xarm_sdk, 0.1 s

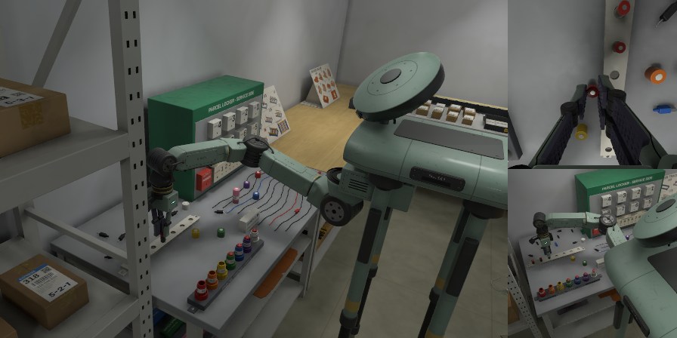R 708 315 99, 1 0 -100, 100 -1 1, 14. Base. Camera -9 1142 857, 40 -81 -43, -88 -48 8
arm.set_servo_cartesian([707.6, 314.7, 99.1, 179.5, -0.1, 89.6])
arm.set_gripper_position(101)
base.move(0.0, 0.0, 0.0)

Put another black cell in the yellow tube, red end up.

arm.set_servo_cartesian([658.4, 314.3, 113.1, 179.9, 0.0, 89.5])
arm.set_gripper_position(75)
base.move(0.1, 0.0, 0.0)
